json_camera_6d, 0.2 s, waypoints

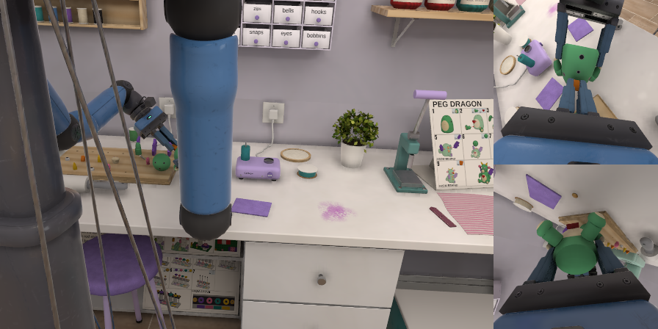R -181 -31 1259, -44 8 89, -63 68 -37, 72. L -233 -60 1295, 68 72 9, -65 66 -39, 11. Base. Camera 626, 4 -91 -42
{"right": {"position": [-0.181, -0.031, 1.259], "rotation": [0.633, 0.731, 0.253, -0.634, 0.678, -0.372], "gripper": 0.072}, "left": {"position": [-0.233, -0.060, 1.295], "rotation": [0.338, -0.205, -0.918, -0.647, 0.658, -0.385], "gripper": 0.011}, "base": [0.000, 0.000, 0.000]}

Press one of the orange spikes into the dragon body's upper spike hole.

{"right": {"position": [-0.183, -0.032, 1.259], "rotation": [0.632, 0.731, 0.257, -0.634, 0.679, -0.370], "gripper": 0.062}, "left": {"position": [-0.225, -0.057, 1.288], "rotation": [0.331, -0.205, -0.921, -0.651, 0.657, -0.380], "gripper": 0.000}, "base": [0.000, 0.000, 0.000]}
